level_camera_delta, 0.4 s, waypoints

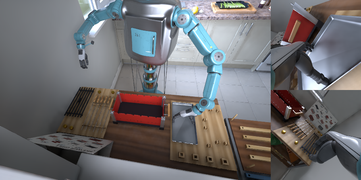R -459 684 872, 0 100 0, -8 0 -100, 26, tips 15 26 124, 22 68 126, 4 67 126. L 277 901 440, -2 96 -27, 99 -2 -16, 96, tips 15 17 120, 21 -119 115, 5 -116 117. Base. Camera 921, -6 76 64, 100 8 0

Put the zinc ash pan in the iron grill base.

R500500500500500500501t500500500i500500500m500500500 L507502499499498494500t500528474i501482484m499477483 B500500500
